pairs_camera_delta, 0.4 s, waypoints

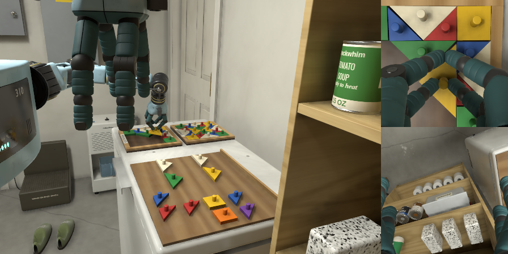R -78 -31 314, -3 95 32, -3 -32 95, 112, tips 19 -66 131, 19 66 131, -19 66 131, -19 -66 131. L -159 -12 1275, -17 73 66, 94 -9 34, 0, tips 19 7 130, 19 -6 130, -19 -13 132, -19 11 132. Base. Camera 473, 2 -95 -32

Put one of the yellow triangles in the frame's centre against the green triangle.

R: position x=+0 y=+0 z=+0 rotation rx=+0.1 ry=+0.0 rz=+0.0 | L: position x=+0 y=+18 z=+8 rotation rx=+0.0 ry=+0.3 rz=+0.0 thumb thumb_x=+0 thumb_y=-2 thumb_z=-1 index index_x=+0 index_y=+3 index_z=-2 middle middle_x=+0 middle_y=+8 middle_z=-3 ring ring_x=+0 ring_y=-7 ring_z=-3 | base forward=+0 left=+0 turn_left=+0.0
